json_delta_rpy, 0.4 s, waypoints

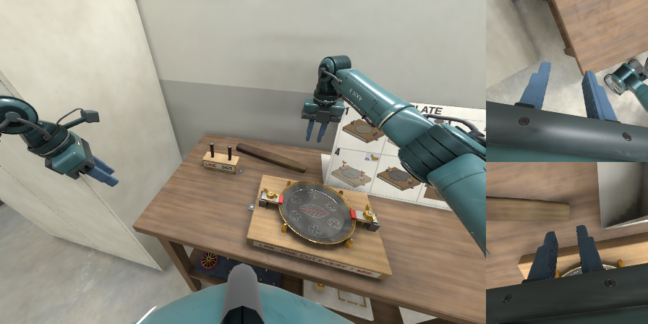R 624 -239 147, -1 0 -100, -25 -97 0, 25. L 445 346 147, 22 -26 -94, -77 -64 0, 40. Base. Head 0 41. Camera 114 -1 482, 75 0 -66, 0 -100 0

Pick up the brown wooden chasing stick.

{"right": {"position": {"x": -0.4, "y": 0.3, "z": 0.5}, "rotation": {"roll": 0.0, "pitch": -0.1, "yaw": 0.0}}, "left": {"position": {"x": -0.4, "y": 0.4, "z": 0.1}}, "base": {"forward": 1.9, "left": -2.7, "turn_left": 0.7}}
